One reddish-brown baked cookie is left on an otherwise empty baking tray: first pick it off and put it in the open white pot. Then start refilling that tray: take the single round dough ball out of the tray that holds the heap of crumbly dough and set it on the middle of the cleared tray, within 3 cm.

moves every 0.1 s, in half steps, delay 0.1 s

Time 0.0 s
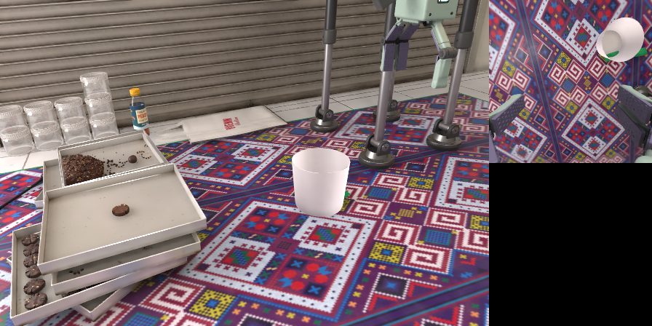C526 R569544405499600498484501599120e514487478

hold
R487502501
R463506504501498502490
R433512505501492506500
R408518506501488509483
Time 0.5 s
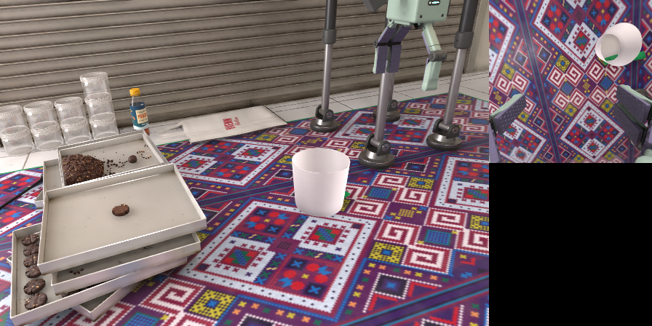C526 R561545406497600499482501598111e511487481

R395520507501484513500
R389520508502482515487
R389520508501480518500
R390520507500480516483
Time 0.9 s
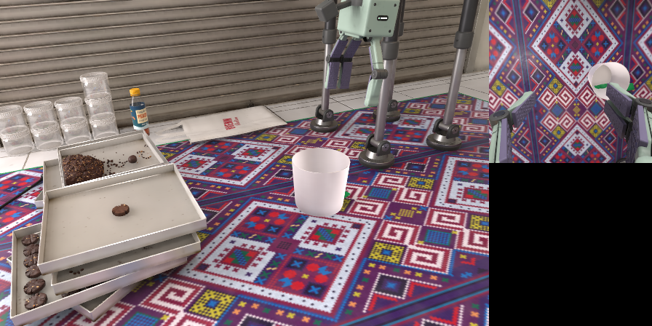C526 R542549407489599498471499596094e504485485

R390520507499478517500
R387520507499478517487
R390520507499480517500
R386520508499480517484
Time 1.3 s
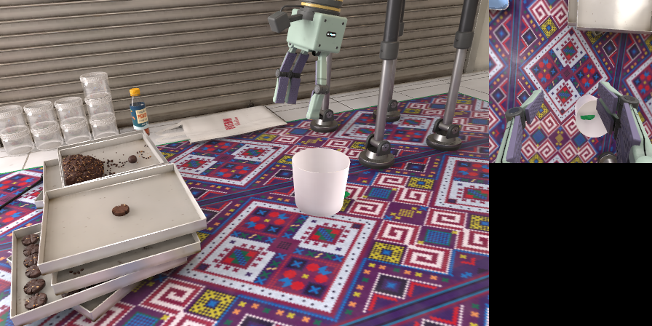C526 R515554409476597494455494589071e492479493

R390520507496478516500
R390520507496478516485
R387520507496480516500e464468529
R389518506494480517491
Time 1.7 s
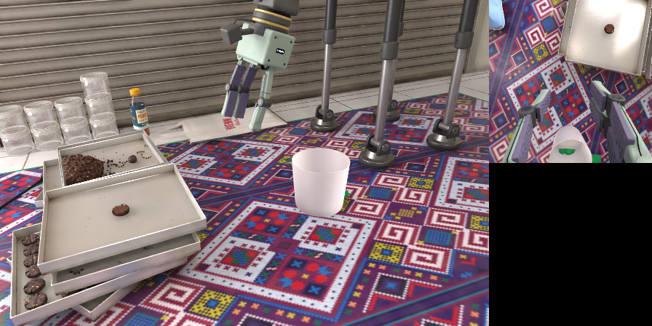C526 R495558410467594488444491583054e486474498

R389518508493480516500
R391520509493478516500
R389520508493478516500
R389518506492478514500
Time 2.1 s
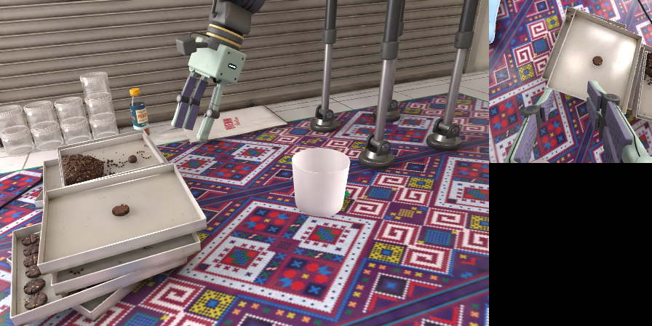C526 R472562411459588478433487574048e480469503

R390518507492480514500
R392518506490480515500
R395520507491482512500
R395518507492484510500
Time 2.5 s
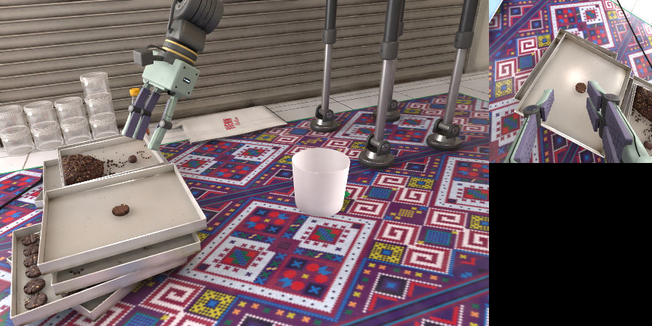C526 R449566412454582467425484564048e476465508

R411516504492488507500
R437512503496492505500
R463508501
R486502499
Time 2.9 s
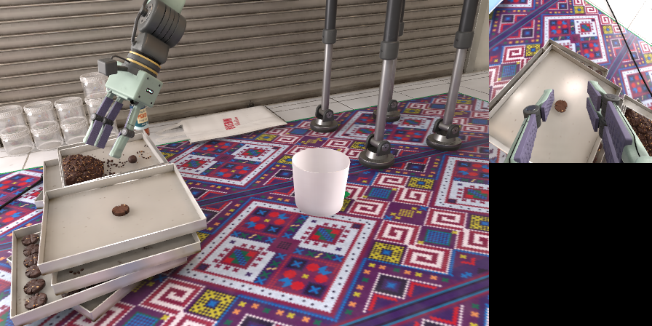C526 R431569413453579460421483558048e476464506

hold
hold
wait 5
R503502501
R503512501e499512503
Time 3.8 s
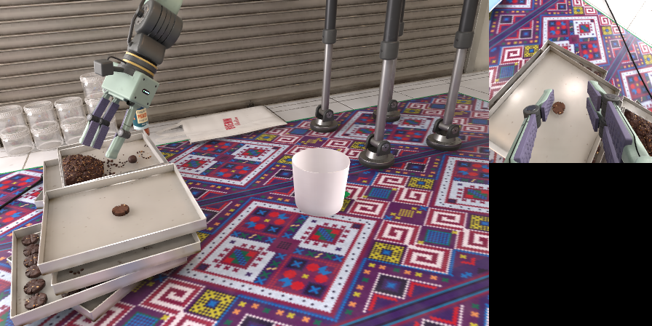C526 R431569413453579460421483558048e476464506

R500528500e499528503
R500544500e500542500
R500552500e503550498
R500556500e505552497
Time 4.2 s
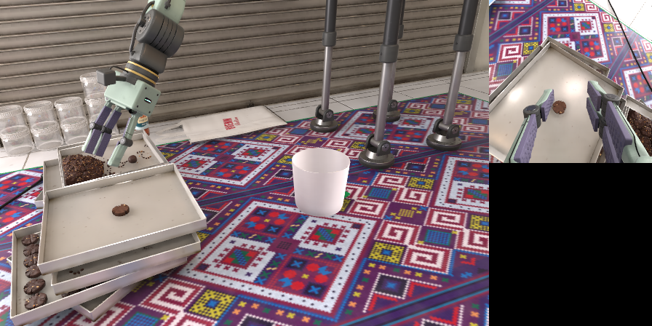C526 R431576413453579460421483558048e476472506

R500550500e503548498
R500544500e500544500
R499538498e498540501
R499532498e494536506
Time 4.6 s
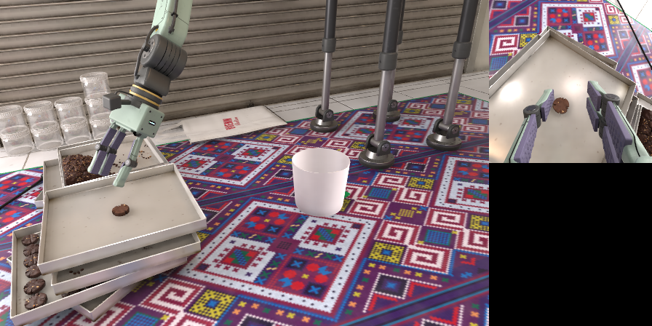C526 R431587413453579460421483559048e476482506

R500516500
hold
hold
hold
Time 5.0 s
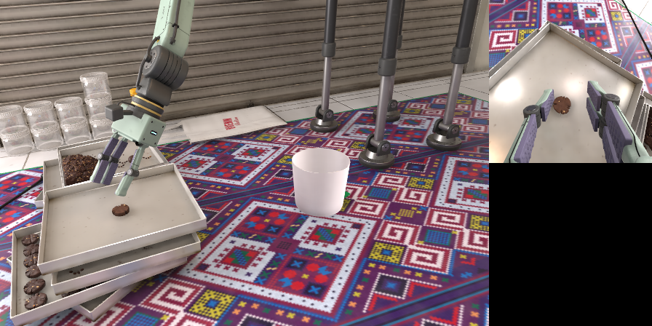C526 R431589413453579460421483559048e476484506

hold
R505520497500498500500
R510542494
R510550494
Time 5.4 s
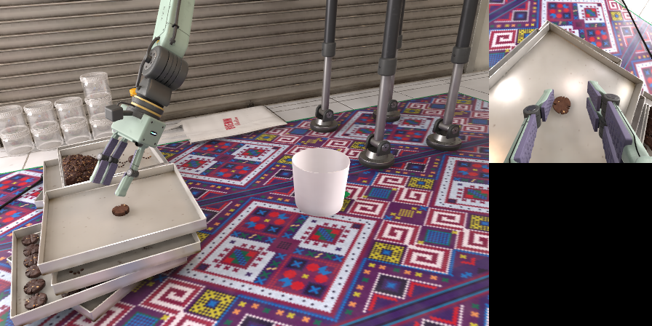C526 R432592413454579460420483558048e478487504

R504542495500498500500
R503532498
R504524500
R502510499
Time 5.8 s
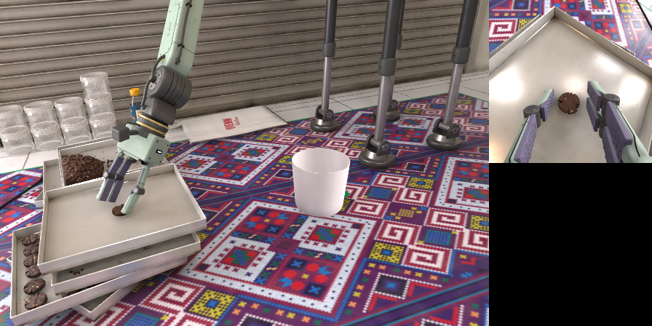C526 R433601412454579459420483557048e482491500

hold
hold
R500502500500500500483
hold
hold
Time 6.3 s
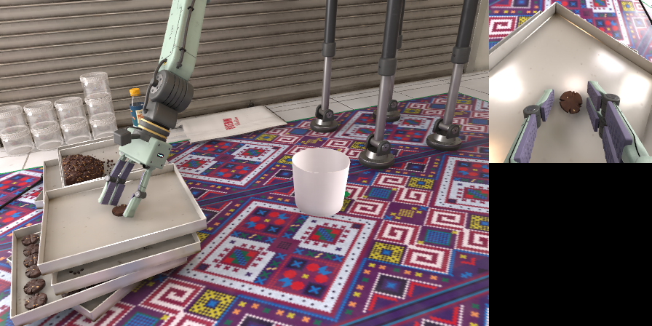C526 R433601412454579459420483557048e482491500

hold
hold
R500500500
R500498500
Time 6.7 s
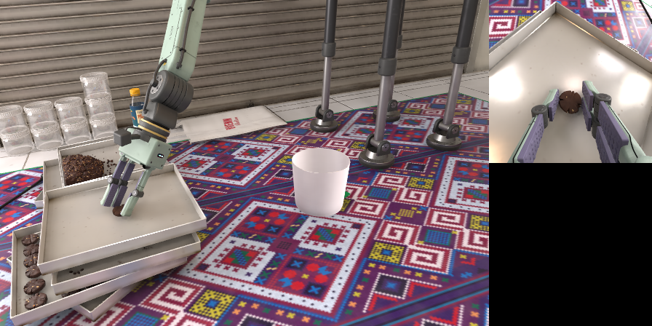C526 R433601412454579459420483557033e482491500

R500488500
R500474500
R505454501
R511442503
